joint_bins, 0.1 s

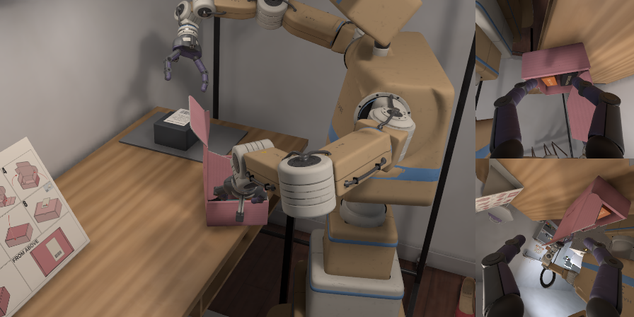R joints 111 18 -124 35 -49 85 -78, 528 -163 283, -11 79 -60, -81 -42 -41, 98, tips 0 -57 146, 0 57 147. L joints 101 61 -113 129 -35 4 -21, 335 160 115, 12 -66 -74, 99 9 8, 57, tips 0 37 146, 0 -37 147. Torso joints 467. Base. Camera 237 1336 897, 8 -87 -49, -99 -11 3

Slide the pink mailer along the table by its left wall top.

128 128 128 129 127 128 128 198 128 128 128 128 128 128 123 124 129 128 132 123 135 117 128 128 128 128 128 128 128 128 128 128
